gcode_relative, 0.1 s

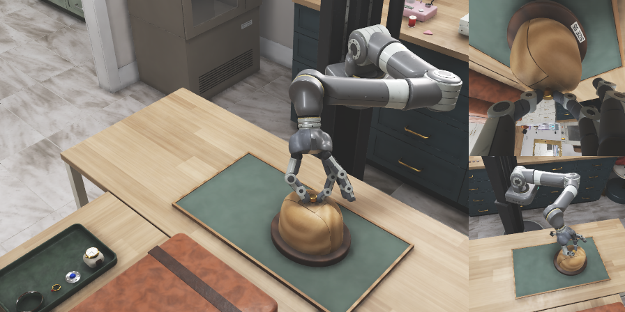R 574 -422 166, 56 -15 -82, 26 96 0, 14, tips 0 -18 175, 30 94 176, 0 19 177, -30 95 176. Base. Camera 1592 -913 1198, -75 21 -62, 29 96 -3

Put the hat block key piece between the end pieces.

G91 G1 X0.0 Y0.0 Z0.0 A0.0 B0.0 C0.0 S21.0
M100 (thumb) 0.0 -2.5 0.5
M100 (middle) 0.0 2.4 0.5
